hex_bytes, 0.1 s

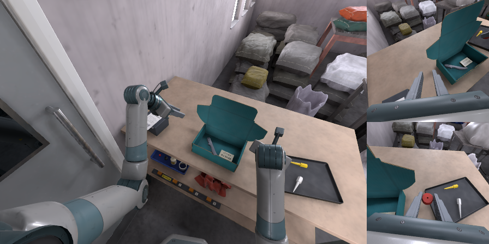R 374 616 368, 46 74 50, 75 -2 -66, 36. L -18 550 545, 56 73 39, 57 0 -82, 30. Base. Camera 739, 0 75 66, 100 0 0

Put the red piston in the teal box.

7FC6C17F18847EC783C71800800800800800800C39800800800
